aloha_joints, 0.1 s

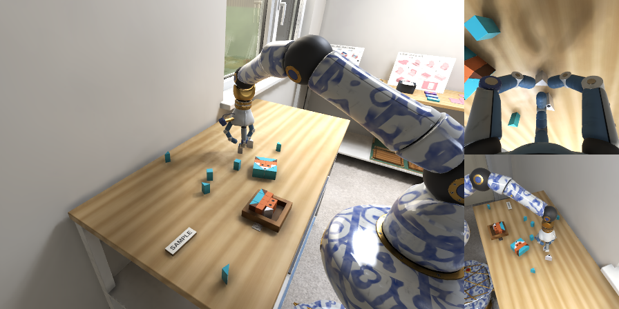R joints 6 62 -38 64 37 65 7, 602 -250 40, 0 0 -100, 64 -77 0, 23, tips 0 -20 132, 17 10 133, -17 9 133. Torso joints 510. Base. Camera 247 479 489, 40 -75 -52, -87 -50 5
[0.103, 1.085, -0.665, 1.123, 0.644, 1.131, 0.118, 0.16, 0.000, -0.020, 0.132, 0.017, 0.010, 0.133, -0.017, 0.009, 0.133, 0.510, 0.000, 0.000, 0.000]

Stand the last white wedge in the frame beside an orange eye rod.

[0.101, 1.095, -0.670, 1.116, 0.653, 1.131, 0.161, 0.12, 0.000, -0.015, 0.132, 0.012, 0.007, 0.133, -0.012, 0.007, 0.133, 0.510, 0.000, 0.000, 0.000]
